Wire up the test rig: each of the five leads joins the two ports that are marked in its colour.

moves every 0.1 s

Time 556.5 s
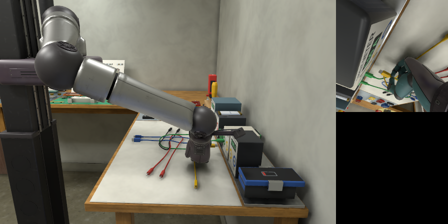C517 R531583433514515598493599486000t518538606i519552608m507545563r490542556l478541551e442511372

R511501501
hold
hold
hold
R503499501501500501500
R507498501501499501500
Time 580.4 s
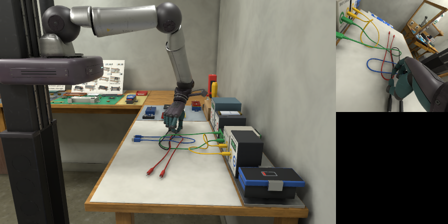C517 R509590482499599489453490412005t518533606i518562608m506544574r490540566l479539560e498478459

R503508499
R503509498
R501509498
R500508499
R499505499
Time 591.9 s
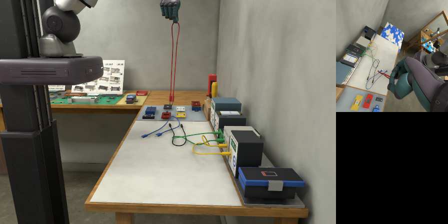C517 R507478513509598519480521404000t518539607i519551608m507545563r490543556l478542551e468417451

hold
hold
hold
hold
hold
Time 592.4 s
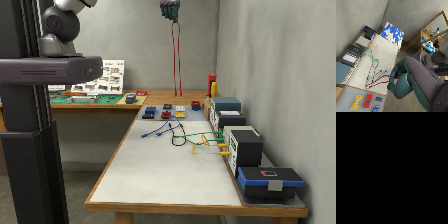C517 R507478513509598519480521404000t518539607i519551608m507545563r490543556l478542551e468417451

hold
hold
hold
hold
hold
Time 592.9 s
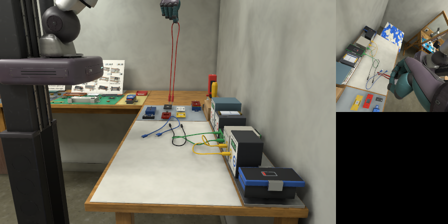C517 R507478513509598519480521404000t518539607i519551608m507545563r490543556l478542551e468417451

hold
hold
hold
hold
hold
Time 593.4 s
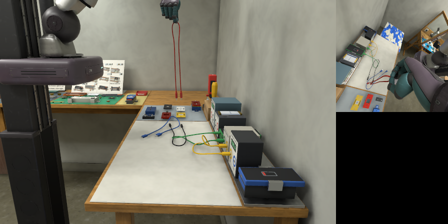C517 R507478513509598519480521404000t518539607i519551608m507545563r490543556l478542551e468417451

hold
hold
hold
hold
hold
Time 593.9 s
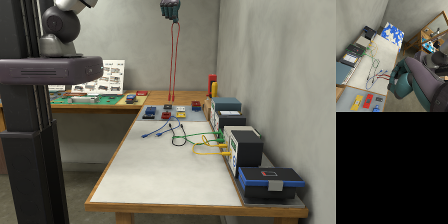C517 R507478513509598519480521404000t518539607i519551608m507545563r490543556l478542551e468417451

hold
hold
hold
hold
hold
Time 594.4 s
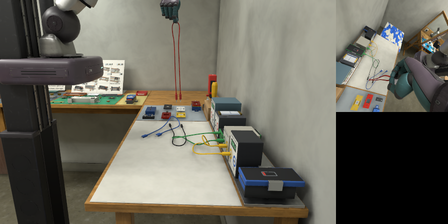C517 R507478513509598519480521404000t518539607i519551608m507545563r490543556l478542551e468417451

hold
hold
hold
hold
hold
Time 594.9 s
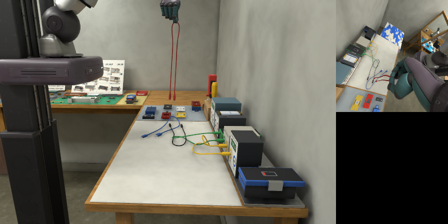C517 R507478513509598519480521404000t518539607i519551608m507545563r490543556l478542551e468417451

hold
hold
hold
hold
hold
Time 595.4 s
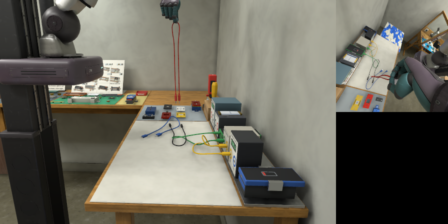C517 R507478513509598519480521404000t518539607i519551608m507545563r490543556l478542551e468417451

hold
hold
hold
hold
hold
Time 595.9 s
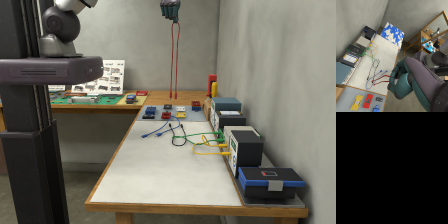C517 R507478513509598519480521404000t518539607i519551608m507545563r490543556l478542551e468417451

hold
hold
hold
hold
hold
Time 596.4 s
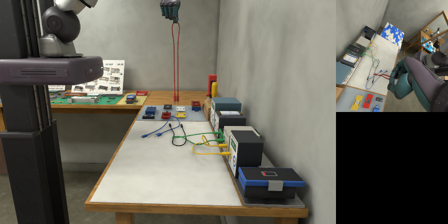C517 R507478513509598519480521404000t518539607i519551608m507545563r490543556l478542551e468417451

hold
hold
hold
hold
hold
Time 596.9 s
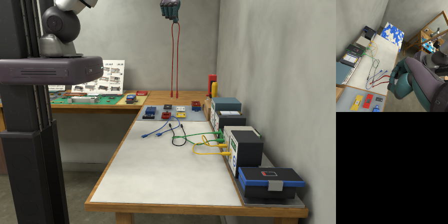C517 R507478513509598519480521404000t518539607i519551608m507545563r490543556l478542551e468417451

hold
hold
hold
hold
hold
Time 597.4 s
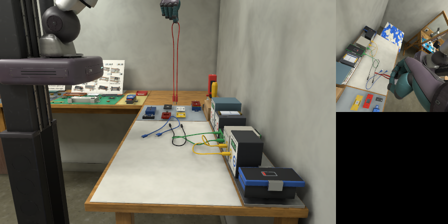C517 R507478513509598519480521404000t518539607i519551608m507545563r490543556l478542551e468417451

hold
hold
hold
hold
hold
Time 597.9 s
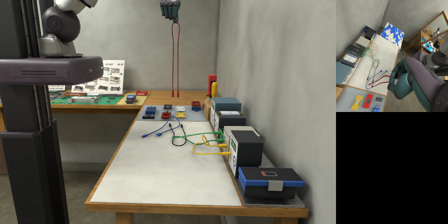C517 R507478513509598519480521404000t518539607i519551608m507545563r490543556l478542551e468417451

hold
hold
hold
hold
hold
